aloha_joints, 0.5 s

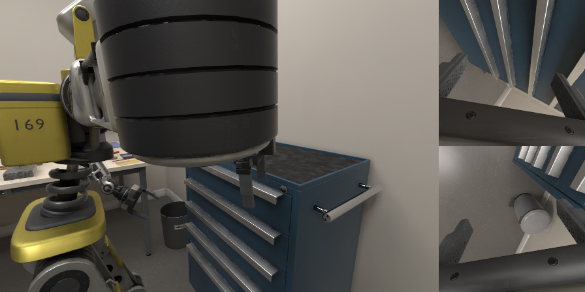R joints 87 91 -82 138 -93 86 -76, 311 -321 440, 17 1 -98, 83 54 15, 110. L joints -31 63 -39 97 -128 -28 -105, 251 291 138, 73 -46 -50, 42 -27 87, 110. Torso joints 438. Base. Camera 8 -626 614, 55 81 -20, 83 -56 0
[-0.544, 1.096, -0.681, 1.686, -2.237, -0.481, -1.831, 1.00, 1.516, 1.590, -1.426, 2.410, -1.623, 1.502, -1.322, 1.00, 0.438, 0.000, 0.000, 0.000]

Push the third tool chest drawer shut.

done
